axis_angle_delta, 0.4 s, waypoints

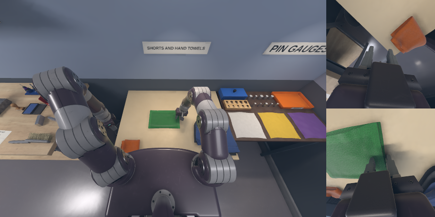R 497 -138 828, 0 16 -99, 0 -99 -16, 35. L 335 350 993, 1 0 -100, -82 -58 -1, 41. Base. Head 0 56. Camera 14 1 1695, 56 0 -83, 0 -100 0

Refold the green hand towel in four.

right position: 0.1 0.0 -1.0
left position: 0.0 0.0 0.0
base: 0.0 0.0 0.0
